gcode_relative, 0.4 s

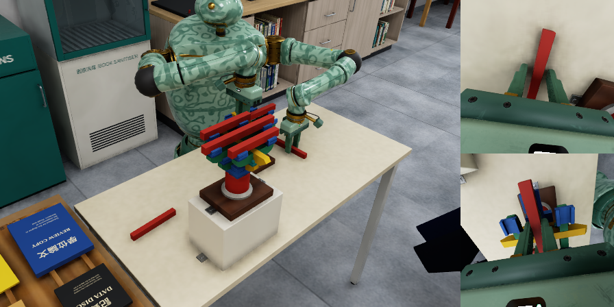R 510 -73 998, 1 -2 -100, -94 -33 0, 15. L 479 151 816, 0 1 -100, 37 -93 -1, 34. Base. Camera 1509 -569 1642, -74 34 -57, 40 92 3

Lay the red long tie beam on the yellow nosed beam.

T1 G91 G1 X-0.2 Y0.2 Z-1.0 A0.0 B0.1 C-0.3 S0.4
T2 G91 G1 X0.6 Y0.0 Z-1.1
